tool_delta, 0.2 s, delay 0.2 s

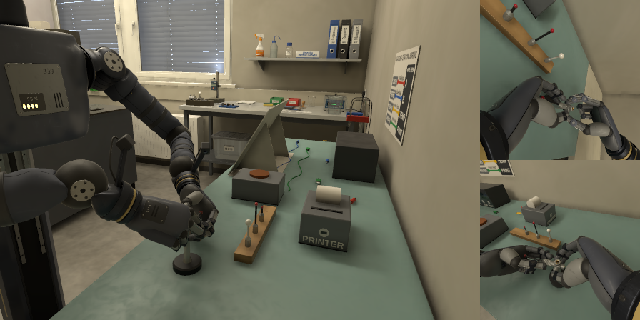R -105 312 522, 12 78 61, 98 0 -20, 19, tips 15 29 124, 24 63 125, 7 63 125, -10 43 56, -22 42 50. L -96 314 557, -20 1 -98, -80 -58 16, 21, tips 15 -29 124, 24 -65 126, 6 -64 125, -10 -40 66, -21 -40 59. Camera 1244, 1 29 96, 100 -2 0

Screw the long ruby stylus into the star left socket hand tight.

R501500499500500500502t500498500i500502500m500502500r500500500l501499500 L500498499498500498501t500501500i500499500m500500500r500500500l500501501
